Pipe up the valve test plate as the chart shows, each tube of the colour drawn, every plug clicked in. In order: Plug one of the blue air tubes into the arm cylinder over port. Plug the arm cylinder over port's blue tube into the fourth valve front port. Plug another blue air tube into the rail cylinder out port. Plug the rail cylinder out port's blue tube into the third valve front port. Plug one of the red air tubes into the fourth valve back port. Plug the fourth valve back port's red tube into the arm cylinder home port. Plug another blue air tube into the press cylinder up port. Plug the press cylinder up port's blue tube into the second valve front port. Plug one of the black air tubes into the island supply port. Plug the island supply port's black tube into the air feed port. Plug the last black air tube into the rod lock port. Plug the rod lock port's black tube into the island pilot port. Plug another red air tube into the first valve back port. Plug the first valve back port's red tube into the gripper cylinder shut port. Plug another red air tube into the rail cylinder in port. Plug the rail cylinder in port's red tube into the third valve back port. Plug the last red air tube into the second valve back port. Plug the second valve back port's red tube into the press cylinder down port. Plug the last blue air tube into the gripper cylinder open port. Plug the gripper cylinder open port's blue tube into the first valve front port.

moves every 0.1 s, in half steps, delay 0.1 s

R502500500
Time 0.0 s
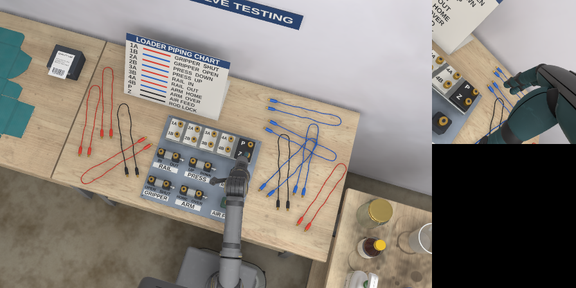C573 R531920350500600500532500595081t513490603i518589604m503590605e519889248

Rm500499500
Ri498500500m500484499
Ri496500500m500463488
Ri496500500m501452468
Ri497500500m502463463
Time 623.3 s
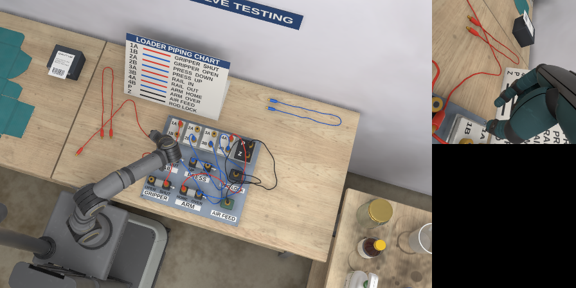C573 R460954389521595523425500566012t511522604i515556606m505536562e410893318

R535494517489554512500
R526498512494538509500t501500501
R515500508
Rt501501501i499499500
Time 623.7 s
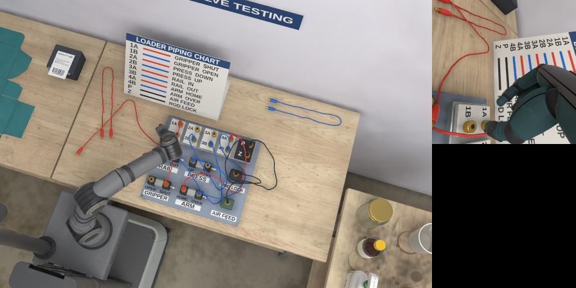C573 R465953391519597512448500585014t512521604i514558606m505536562e410893319

Rt501501500
R502500500
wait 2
B496507500
B489519500
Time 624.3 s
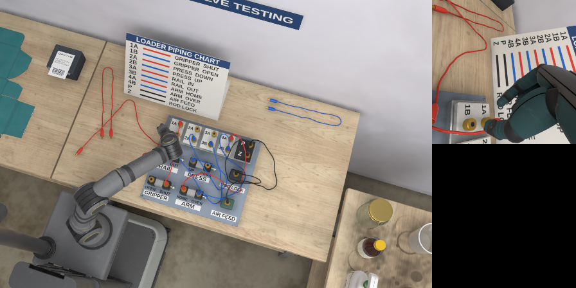C573 R466953391519597511449500586012t512522604i513557606m505536562e410893320

B480534500
B474545499
B471551499
B472550499
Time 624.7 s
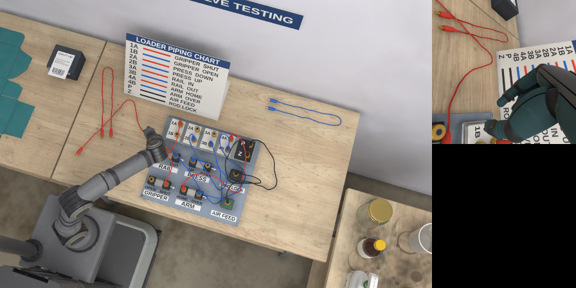C573 R450953388519597511449500586012t513522604i513557606m505536562e398893317

B476543500
B482532500
B490517500
hold
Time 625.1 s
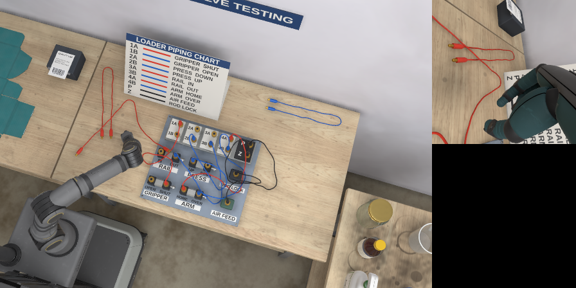C573 R431953384520597511449500586012t513522604i513557606m505536562e378893313

hold
hold
hold
hold
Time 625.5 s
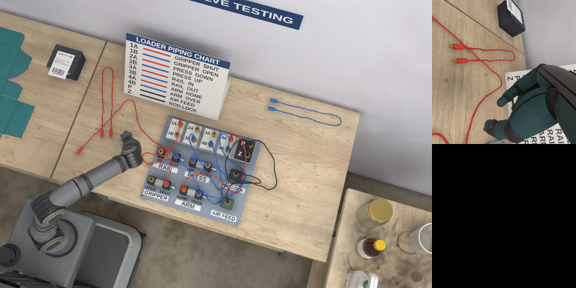C573 R432953384519597511449500586012t513522604i513557606m505536562e377893312

hold
R507500504499512504500
R517500508496526507500
R527500515495544513500
R538500521494558517500
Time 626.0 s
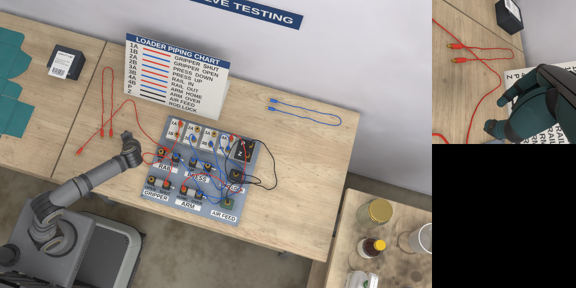C573 R433953384518598510454500589012t513522604i513557606m505536562e377893313

R547498526495570521500
R555500528496576524500
R559502529498580524500
R561510529500580525500
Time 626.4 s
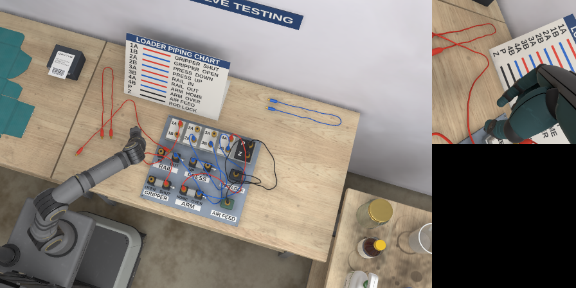C573 R439953387509600502487500599012t513522604i513557606m505536562e379895315

R559520527504580526500
R554536523508580525500
R545558519511580523500
R534578514511578521500
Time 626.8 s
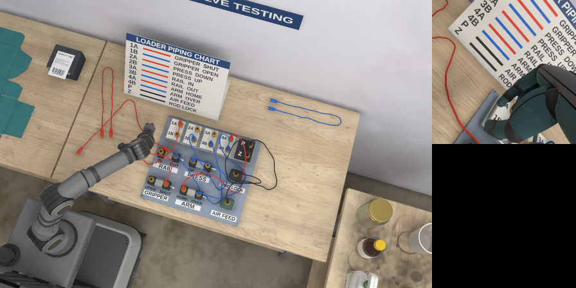C573 R448956392495600501531500595012t513522604i513557606m505536562e382898320

R521602507509560514500
R510616502506540510500
R502608500
R500588498
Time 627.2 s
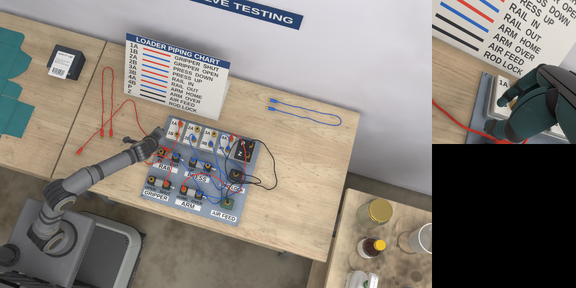C573 R452970394488599510563500578012t513522604i513557606m505536562e384900324

R500554500
R500528500
hold
hold
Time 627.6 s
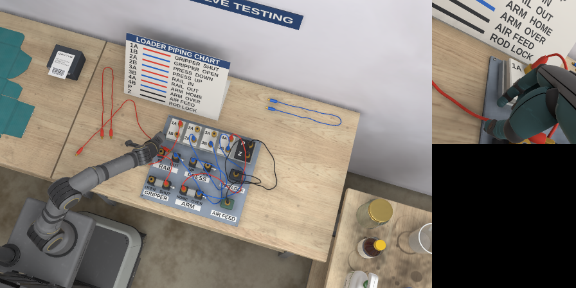C573 R452982394487599511565500576012t513522604i513557606m505536562e387902325

hold
R492504506502504500500t500501500i500499499
R485510511502506500500
R477518519502510500500
R475524521500510500500
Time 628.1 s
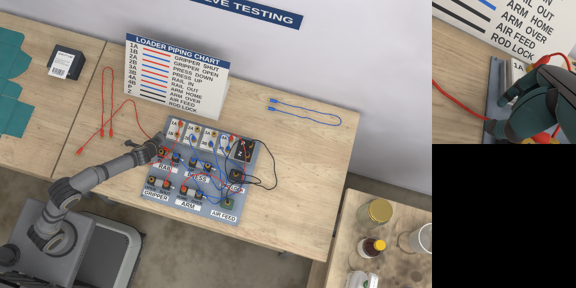C573 R451983394487599512566500575011t513522604i513556605m505536562e386902325

R475530521500512500500
R477532519500510500500
R485530513
R492522508500504500500
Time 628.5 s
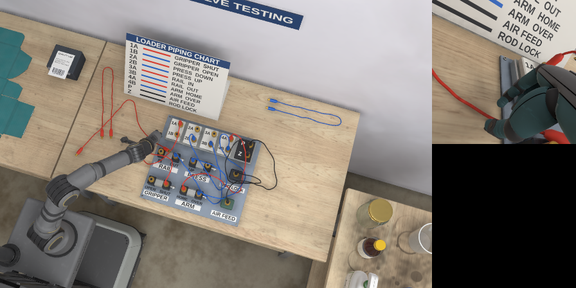C573 R447987398488598512571500571011t513523604i513556605m505536562e384902328

R497514503
hold
hold
Rt500502500i500499500
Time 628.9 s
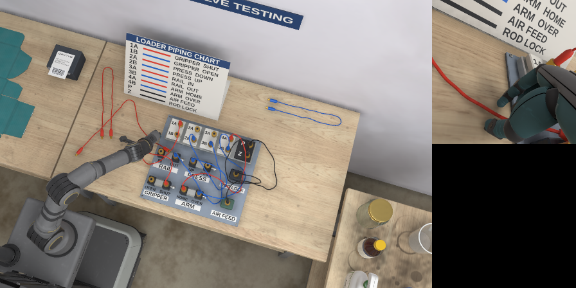C573 R446990399488598513572500569011t513523604i513556605m505536562e385903329

Rt500504500i500497500
Rt500504500
Rt500504500i500497500
Rt500504500i500497500
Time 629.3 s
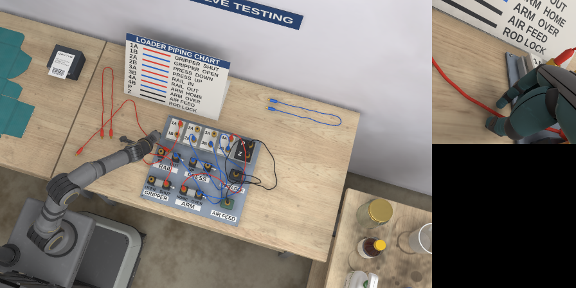C573 R446990399488598513572500569006t513526604i513553605m505536562e385903329

Rt500504500i500497500
Rt500504500i500496500
Rt500504500i500496500
Rt500504500i501496500
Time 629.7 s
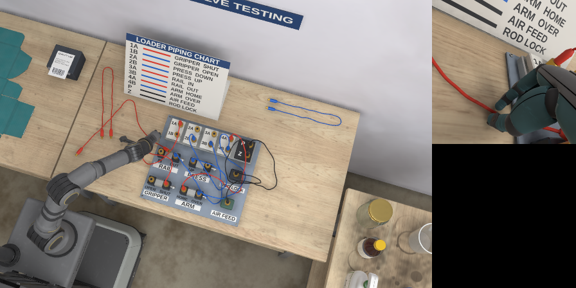C573 R446990399488598513572500569000t513530604i513550605m505536562e385903329

Rt500504500i501496500
Rt500504500i501496500
Rt499505500i500495500
Rt499506500
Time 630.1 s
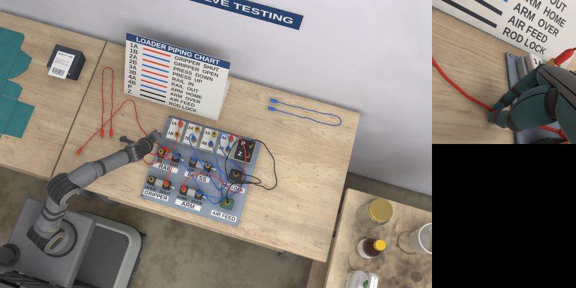C573 R446990399488598513572500569000t513533605i514547606m505536562e385903329

Rt500508499i501494498
Ri501492498
Rt501510497i502490497m500500499
Rt500512496i502486496m500500497
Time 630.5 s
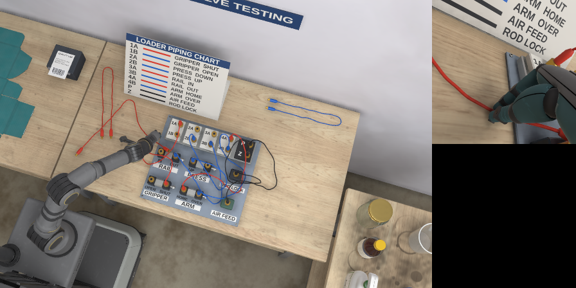C573 R446990399488598513572500569000t513534606i513547606m505536562e385903329

hold
Rm500500497
Rt501514496m500500497
hold
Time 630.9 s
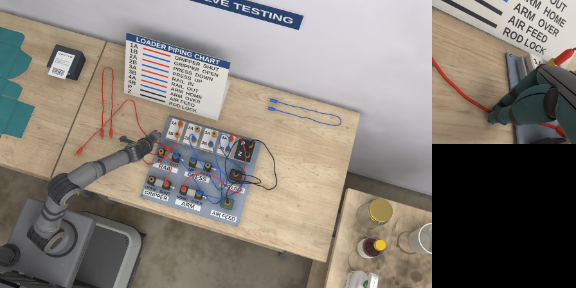C573 R446990399488598513572500569000t513533606i514545606m505536559e385903329

Rm500500497
hold
Rm500500498
Rm500501498
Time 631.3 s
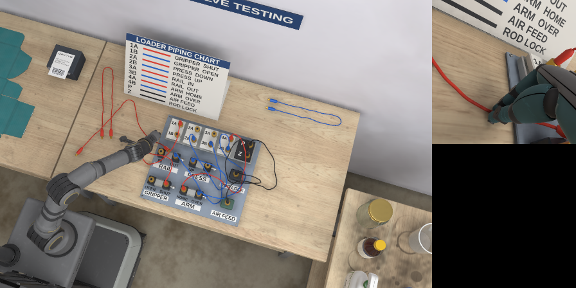C573 R446990399488598513572500569000t513533606i514545606m506537556e385903329

hold
hold
hold
hold
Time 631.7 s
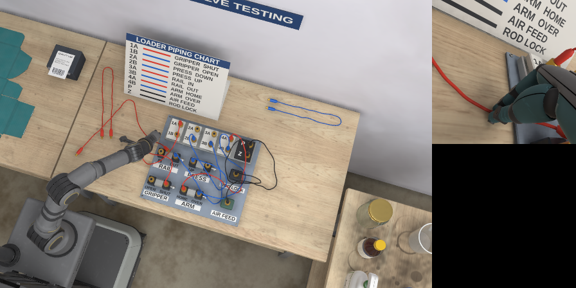C573 R446990399488598513572500569000t513534606i514545606m505538554e385903329

hold
R493482504
R487462509
R477436517500504500500
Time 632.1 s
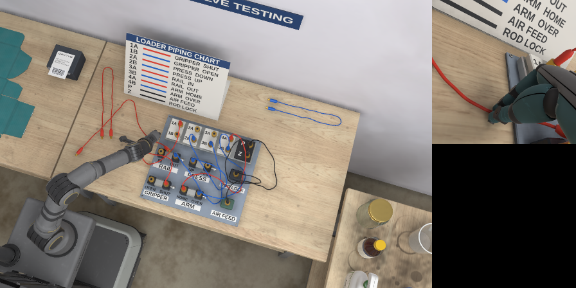C573 R446989399488598513572500570000t513534606i514545606m505538554e385903329

R470420524500508500500
R459406527500518500500
R452402530500526500500
R444406528500540500500
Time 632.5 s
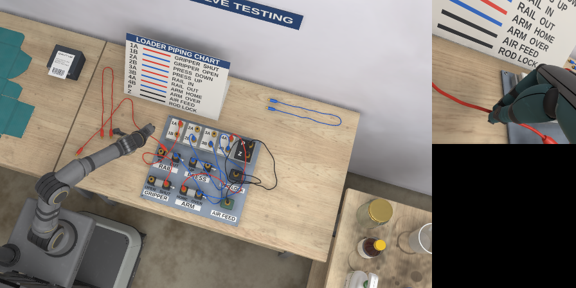C573 R441977402489598513576500565000t513534606i514545606m505538554e377900329

R441418523500552500500
R443438513500564500500
R449456506500570500500
R455474499500572500500
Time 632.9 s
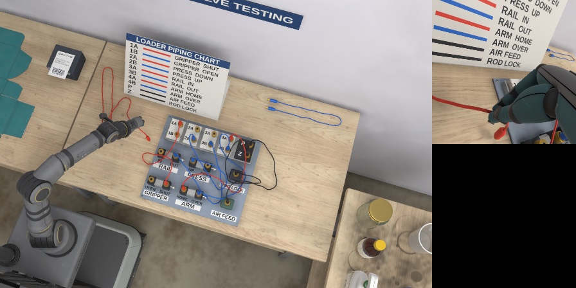C573 R432964406493598516591500542000t513533606i514545606m505538554e363897329

R460484495500572500500
R464492489500572500500e430530537
R464498487500572498500e435536540
R464506485500572498500
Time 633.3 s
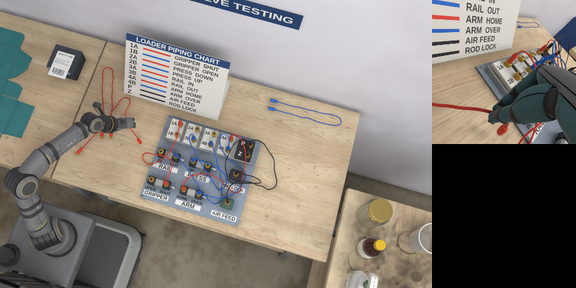C573 R425962405499598517600500503000t513533606i514545606m505538554e352899333

R465514483500572500500
R466532478500570500500
R470550472500564500500
R476578472500548500500
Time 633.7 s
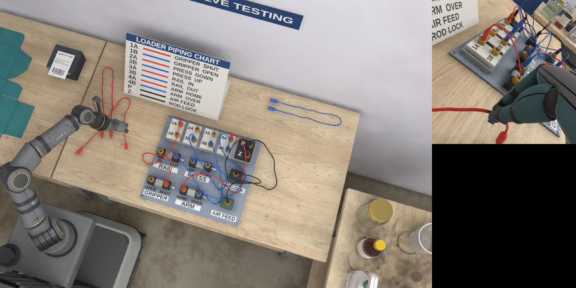C573 R420964402506598517594500465000t513533606i514545606m505538554e343905340

R486598474498532500500
R496606483
R502600490500508502500
R504582499
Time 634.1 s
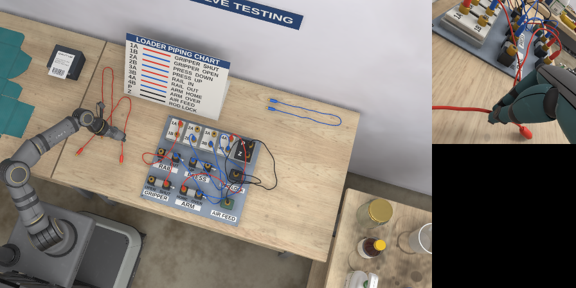C573 R417979398510598515586499448000t513533606i514545606m505538554e339912345

R504560501
R501536502500500500500
hold
hold
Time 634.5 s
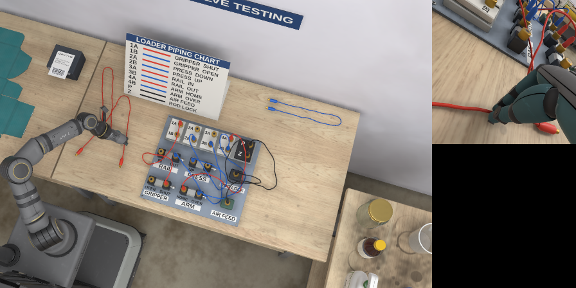C573 R418989398509598515585500447000t513533606i514545606m505538554e339916349

hold
hold
hold
Rt501511497i502491497
Rt500502499i500499499m500499503
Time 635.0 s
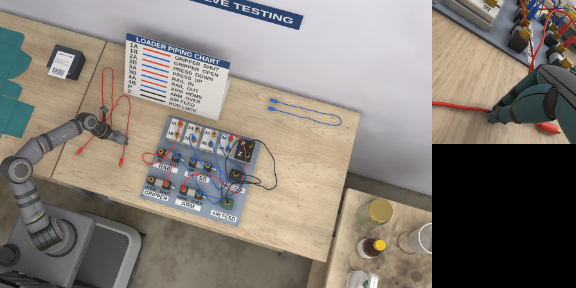C573 R418989398509598515585500447000t513533606i514545606m505538554e339916349

Rt500491499i499509500m500499506
Rt500488498i499513500m500499507
Rt500487497i499514498m500500505
Rt500492499i499508499m500500502
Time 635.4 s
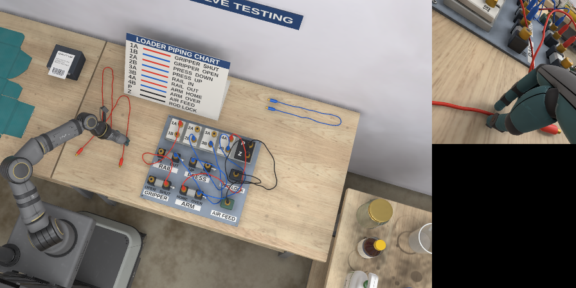C573 R418989398509598515585500447006t513526605i513553606m506536560e339916349

Rt500497500m500500501
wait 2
Ri500499500
R502498500
hold
R502484499504502501500
R503464497510502502500
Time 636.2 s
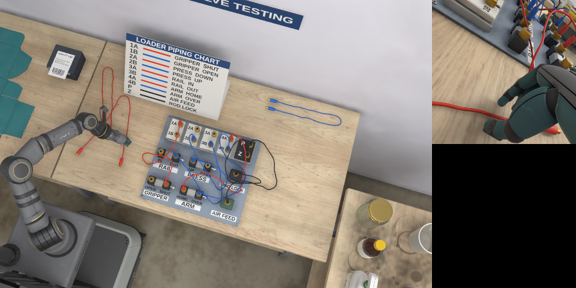C573 R418989398509598515585500447014t513521605i512558605m506536562e339916349

R501434496517502506500
R497406495523498514500
R488402497519486523500t500505500i500495500
R480422497506472534500
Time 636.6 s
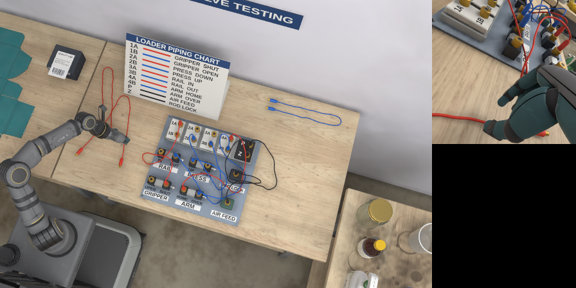C573 R417981398507597522585506447014t513521605i512558605m506536562e340911344

R469452499493456539500t500501500i500499500
R465476502482446541500t500505499i501495499m500500499
R458490502480442540500t500501500i500499500m500500501
R454498501481438539500t500504499i500496499m499500500
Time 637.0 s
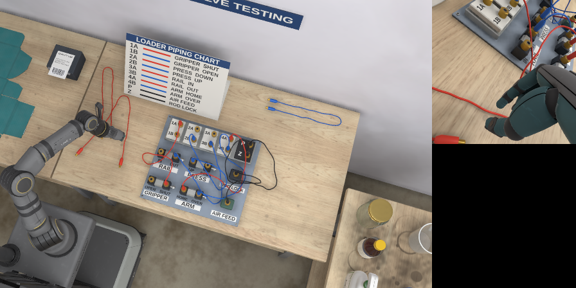C573 R412970398480596519591525467006t513526604i513553605m506536561e347901336

R450500502483438537500t501506499i501495499m500500498
R446500502485436538500t500499500i500501500m500501500
R446500503487438536500t500498501m500500501
R448502502490442533500i499503501
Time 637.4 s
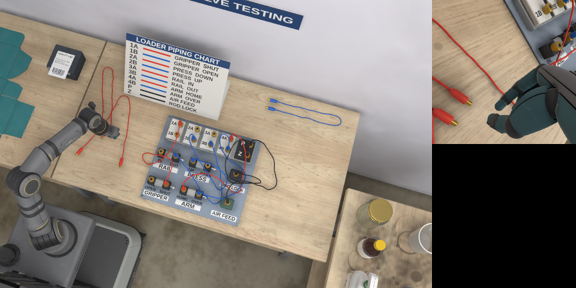C573 R403970397458591498590542496002t513528604i513550604m505537561e353900335

R456502502492448527500
R465502502495458521500
R475500502496470516500
hold
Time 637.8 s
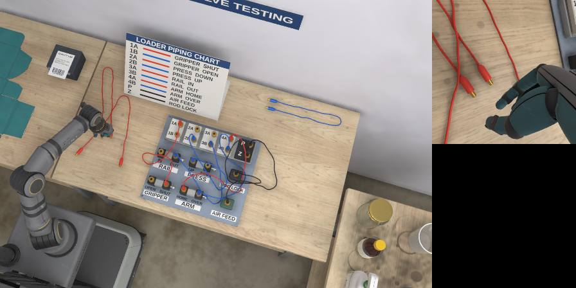C573 R395970397448583481581555518006t513526605i513552605m505536562e356900335

hold
hold
hold
B501497500
B503489500
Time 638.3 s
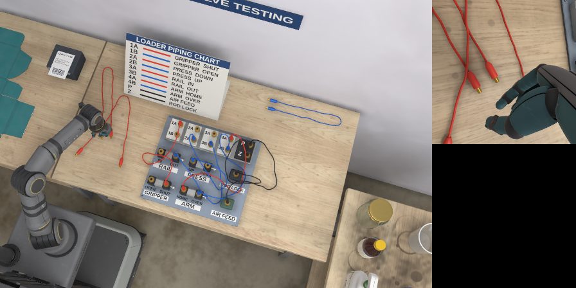C573 R394970397446581478579558522006t513526605i513552605m505536562e357900335

B506478500
B509465500
B512454501
B514445501
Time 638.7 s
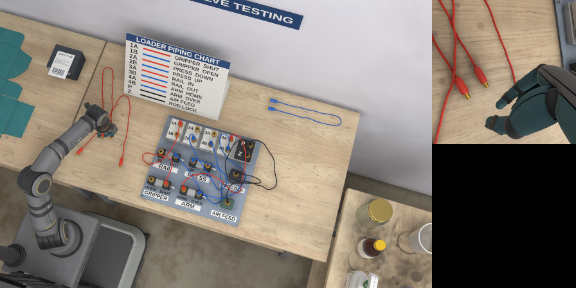C573 R401970397447582478579558522006t513526605i513552605m505536562e365900335

B516438501
B517434500
B518431500
B518432500
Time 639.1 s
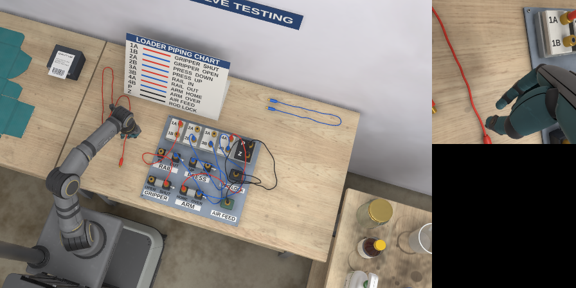C573 R426970395446581478579558522006t513526605i513552605m505536562e389900334

B518434501
B516440501
B514447501
B511456500
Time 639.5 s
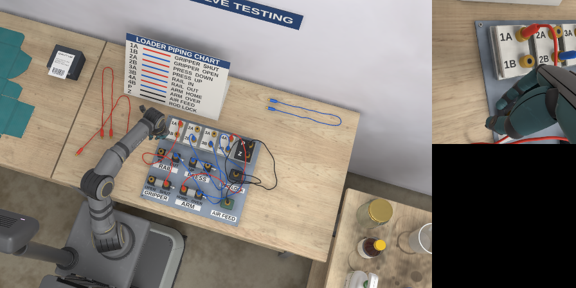C573 R453970394446581478579558522006t513526605i513552605m505536562e416900332

B508467500
B505479500
hold
hold
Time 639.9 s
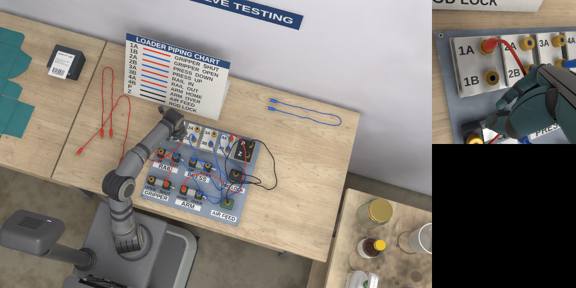C573 R468970393446581478579558522006t513526605i513552605m505536562e431900331

hold
hold
hold
hold
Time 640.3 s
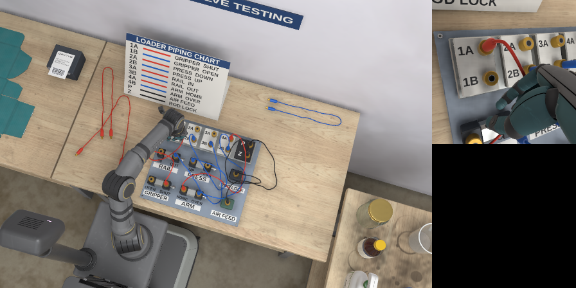C573 R468970393447581478579558522006t513526605i513552605m505536562e431900331

R500474498508500502500
R500448498516500504500
R497420497523490508500
R488410497524478512500
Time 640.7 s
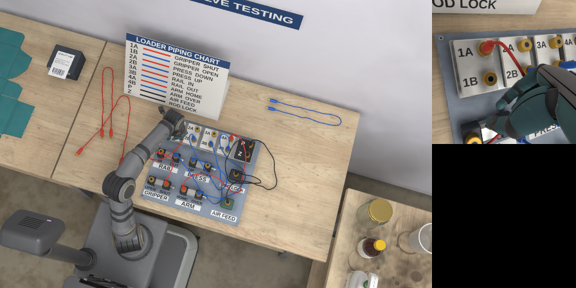C573 R468968393446582480578558524006t513526605i513552605m505536562e431899329

R473430500519456517500
R461460501510440519500
R450486502504428519500
R444496503502424519500
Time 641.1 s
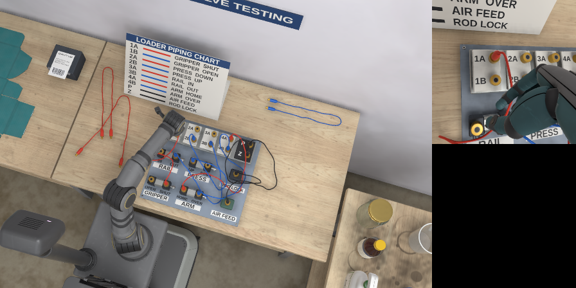C573 R464956393444580479568559544006t513526605i513552605m505536562e433895323

R440500502501422521500
R436500501503422521500
R434502501505422524500
R432500500508424525500
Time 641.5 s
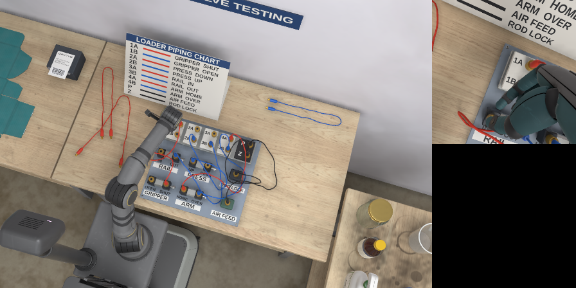C573 R455955392449574456537565567006t513526605i513552605m505536562e434897325

R432500500510424527500
R433500498512426528500
R434500499512426528500
R435500497513428530500
